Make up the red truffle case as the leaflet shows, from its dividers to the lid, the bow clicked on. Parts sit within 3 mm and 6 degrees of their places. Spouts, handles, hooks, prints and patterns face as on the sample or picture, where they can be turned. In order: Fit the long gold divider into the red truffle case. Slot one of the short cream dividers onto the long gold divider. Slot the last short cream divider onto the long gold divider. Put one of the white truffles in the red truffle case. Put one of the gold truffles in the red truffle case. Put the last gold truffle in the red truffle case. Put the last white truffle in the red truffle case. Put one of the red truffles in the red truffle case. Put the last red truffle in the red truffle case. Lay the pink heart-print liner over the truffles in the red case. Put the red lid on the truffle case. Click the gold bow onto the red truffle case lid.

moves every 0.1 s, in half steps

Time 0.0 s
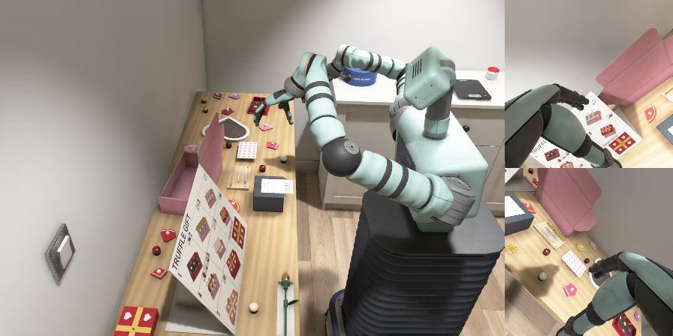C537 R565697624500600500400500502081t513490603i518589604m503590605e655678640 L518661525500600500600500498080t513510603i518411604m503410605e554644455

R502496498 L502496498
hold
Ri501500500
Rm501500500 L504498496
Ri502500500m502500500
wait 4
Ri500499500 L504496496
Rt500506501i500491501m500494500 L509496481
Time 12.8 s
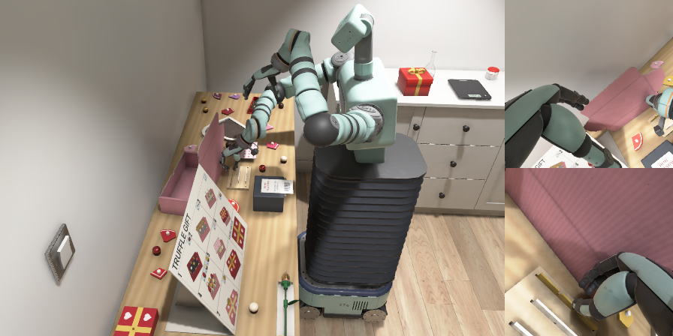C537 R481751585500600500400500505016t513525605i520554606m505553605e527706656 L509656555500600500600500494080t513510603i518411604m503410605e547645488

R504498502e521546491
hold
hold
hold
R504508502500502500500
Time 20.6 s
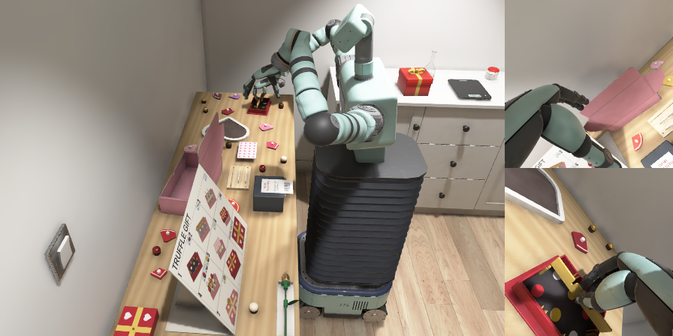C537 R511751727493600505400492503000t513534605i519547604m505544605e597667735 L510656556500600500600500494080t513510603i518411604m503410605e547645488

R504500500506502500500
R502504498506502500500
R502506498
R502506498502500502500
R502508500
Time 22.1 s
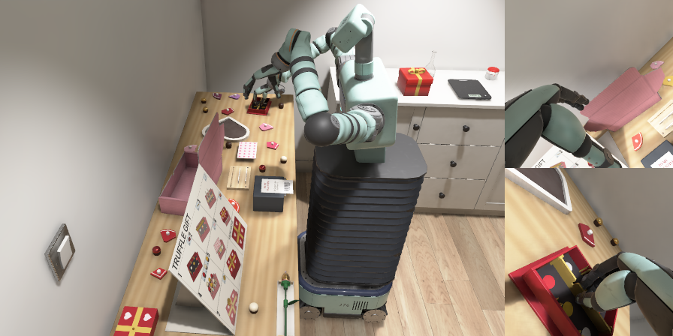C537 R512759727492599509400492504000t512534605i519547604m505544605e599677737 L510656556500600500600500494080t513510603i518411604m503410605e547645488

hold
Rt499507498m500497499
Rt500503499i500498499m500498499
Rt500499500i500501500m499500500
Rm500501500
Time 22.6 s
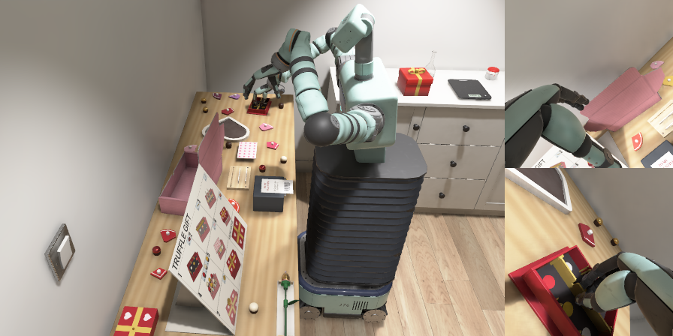C537 R511759727492599509400492504000t512533605i519547604m504544605e599677737 L510656556500600500600500494080t513510603i518411604m503410605e547645488

Rt500499500i500502500m500502500
Rt500498500i500502500m500502500
Rt500497500i500504500m500503500
Rt500493500i500507501m500507500
Ri500505501m501507500
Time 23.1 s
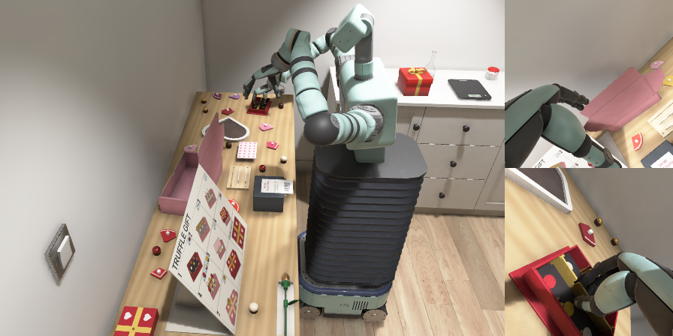C537 R511759727492599509400492504011t512528605i519553605m504550605e599677737 L510656556500600500600500494080t513510603i518411604m503410605e547645488

hold
Ri501499501
R502486500
R502468500i500499500
R503458490
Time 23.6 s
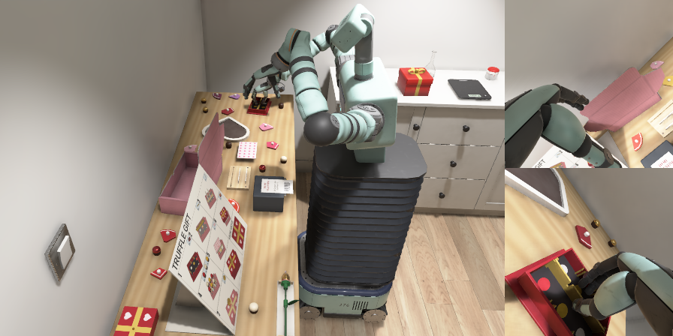C537 R511755727492599509400492504016t512525605i520553605m505554605e598674736 L510656556500600500600500494080t513510603i518411604m503410605e547645488

R502458476
R499462450500500498500
R495468422498500498500
R490472406
R487478399498500498500
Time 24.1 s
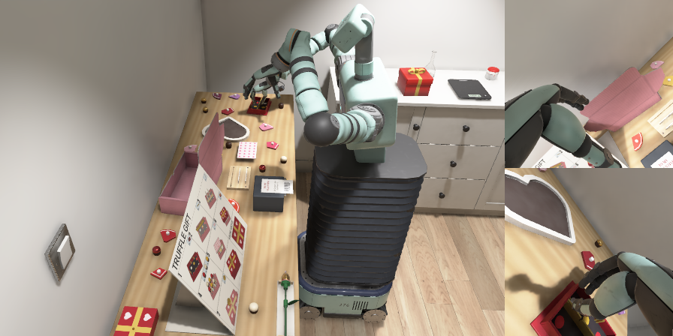C537 R510747709494599508400493505016t512525605i520553605m505554605e597673736 L510656556500600500600500494080t513510603i518411604m503410605e547645488

R485484395
R485486395498500498500
R485488395
R485492395498500498500
R485492395
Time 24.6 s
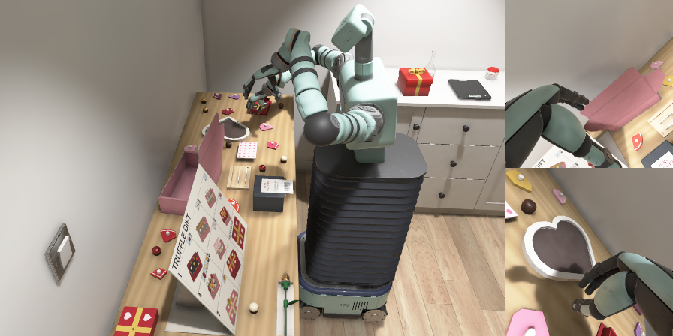C537 R505744680496600506400495505016t512525605i520553605m505554605e582696733 L510656556500600500600500494080t513510603i518411604m503410605e547645488

R485492395498500498500
R485494397
R485496397498500500500
R485498397498500498500
R485498397498500498500
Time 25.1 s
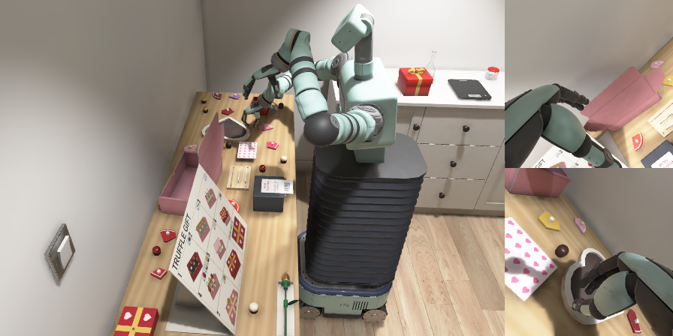C537 R500744651497600505400497505016t512525605i520553605m505554605e559713716 L510656556500600500600500494080t513510603i518411604m503410605e547645488

R483498397
R483498395496502500500
R485500397496502498500
R485502399e448508409
R485502397498500500500
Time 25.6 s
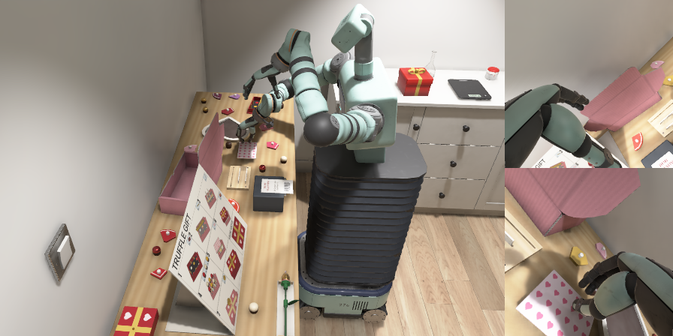C537 R495745622499600503400498506016t512525605i520553605m505554605e542719691 L510656555500600500600500494080t513510603i518411604m503410605e547645488

R485502397496500500500
R485504397496500498500
R485506399
R483510403496500500500
R486512411
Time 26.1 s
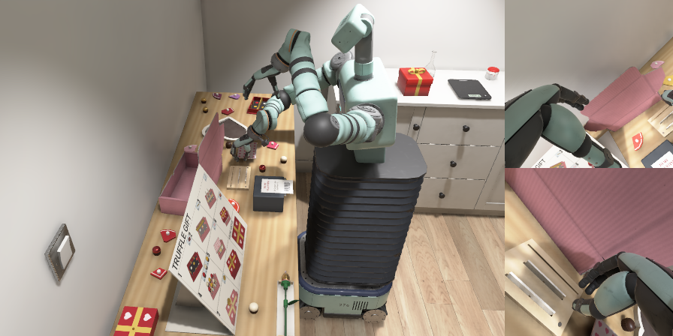C537 R490748593500600502400500507016t512525605i520553605m505554605e534719664 L509656555500600500600500494080t513510603i518411604m503410605e547645488

R489514431496500500500e490484439
R493516454
R497510478
hold
hold
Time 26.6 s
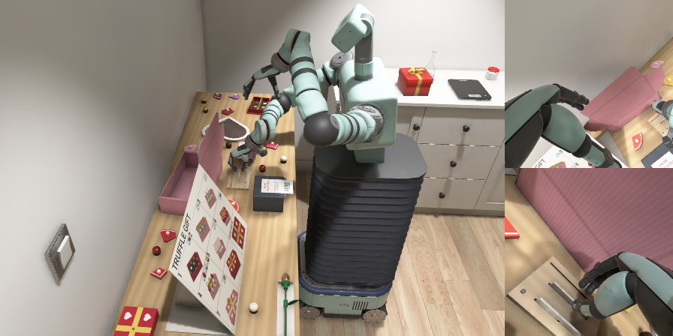C537 R489751584500600500400500507016t512525605i520553605m505554605e533717654 L510656555500600500600500494080t513510603i518411604m503410605e547645488

hold
hold
hold
R500498502
R500498504
hold
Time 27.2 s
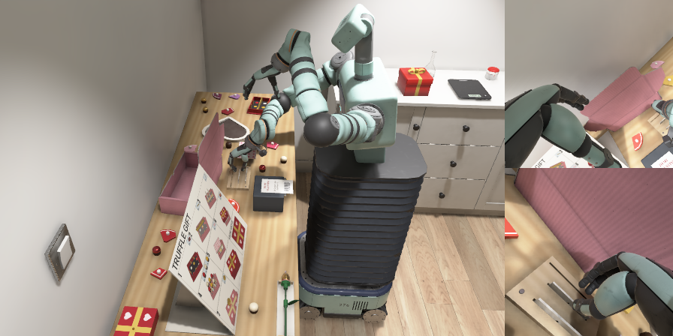C537 R489751584500600500400500507016t512525605i520553605m505554605e533717654 L510656555500600500600500494080t513510603i518411604m503410605e547645488

R502496504
hold
hold
R502514502
R504530502
R504530502
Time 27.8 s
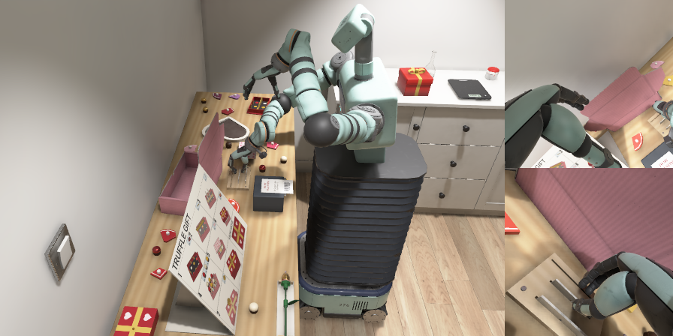C537 R489754584500600500400500507016t512525605i520553605m505554605e533718655 L510656555500600500600500494080t513510603i518411604m503410605e547645488

R502524504
R502512502
hold
hold
hold
Rt500506500i500495500m500494500
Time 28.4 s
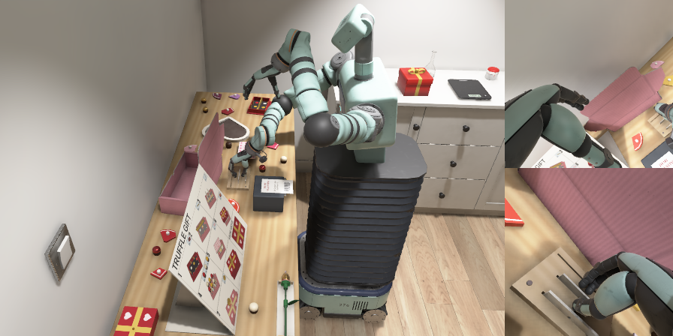C537 R489758584500600500400500507016t512525605i520553605m505553606e534720655 L510656555500600500600500494080t513510603i518411604m503410605e547645488

hold
Rt500506500i500495500m500494500
Rt500506500i500495500m500494500
Rt500506500i500495500m500494500
Rt500505500i500494500
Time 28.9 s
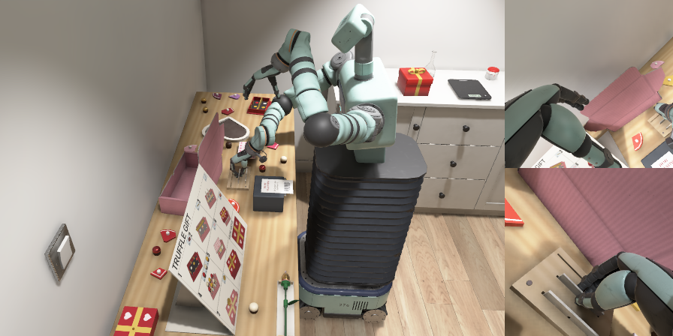C537 R489758584500600500400500507000t512533605i520546606m505545606e534720655 L510656555500600500600500494080t513510603i518411604m503410605e547645488

R502490502t501504498i500499499m500498498
R502480502t501508496i499498498m500497497
R503468512500498500500t501512495i499497497m499495496
R506460530500492500500t501511496
R512460553500486500500t501509497m499495498
